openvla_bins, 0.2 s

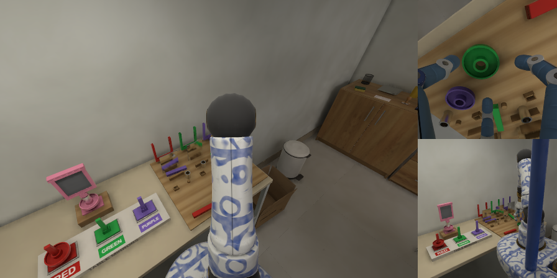R 83 188 828, -1 77 64, -91 -27 32, 83, tips 0 -49 146, 43 25 146, -43 25 146. Base. Camera 1618, 0 -76 -65

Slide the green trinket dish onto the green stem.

136 132 136 128 128 128 149 128 128 128 128 128 128 128 128 128 128 128 128
